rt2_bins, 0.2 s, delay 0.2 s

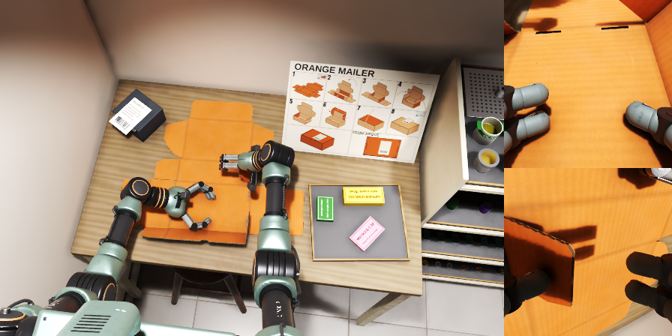R 656 -65 65, 20 52 -83, -17 85 49, 55, tips 0 -37 134, 12 35 135, -12 35 135. L 532 -5 15, 10 -84 -54, -99 -3 -13, 55, tips 0 37 135, 12 -36 136, -12 -36 136. Base. Camera 41 -193 1398, 42 5 -91, 12 -99 0

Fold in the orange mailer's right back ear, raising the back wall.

0 135 118 120 120 131 125 146 128 128 128 128 128 128 128 128 128 128 128 128 128 128 128 174 128 128 128 128 128 128 128 128 128 128 128 128
